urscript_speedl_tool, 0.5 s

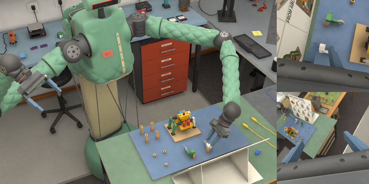R -400 846 970, 68 67 -29, -44 6 -90, 110. L 327 1297 1110, -45 87 -18, -38 -1 92, 33. Base. Camera 1395, -3 65 76, 100 4 0

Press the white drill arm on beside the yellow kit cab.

speedl(in_tool([0.000, -0.002, -0.002, 0.00, 0.00, 0.00]), a=5) # right
rq_move(0) # right
speedl(in_tool([-0.004, -0.001, 0.006, 0.00, 0.00, 0.02]), a=5) # left
rq_move(179) # left
set_base([0.000, 0.000, 0.000])
